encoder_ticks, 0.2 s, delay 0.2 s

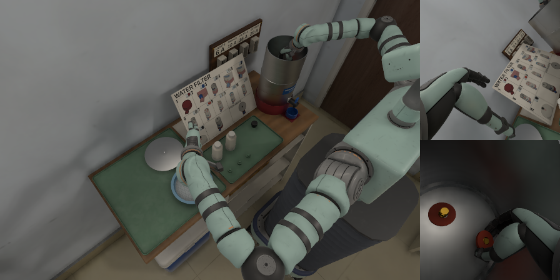R joints 77 65 -76 97 94 -85 85, 528 -258 1023, -25 -4 -97, 96 -14 -25, 33, tips 12 15 105, 18 61 105, 3 61 106. L joints -25 91 24 111 143 -33 -39, 429 391 1135, 40 -29 -87, -71 50 -49, 81, tips 13 11 103, 18 -89 104, 4 -89 105. Torso joints 324. Base. Camera 31 680 1870, 41 -37 -83, -67 -75 0
2929,2783,1180,3151,3118,1078,3016,33,12,15,105,18,61,105,3,61,106,1768,3078,2321,3312,3675,1669,1603,81,13,11,103,18,-89,104,4,-89,105,324,0,0,2048

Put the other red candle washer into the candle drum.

2929,2783,1180,3151,3118,1077,3016,43,12,10,105,18,67,105,3,67,106,1768,3078,2321,3312,3675,1669,1603,81,13,11,103,18,-89,104,3,-89,106,324,0,0,2048
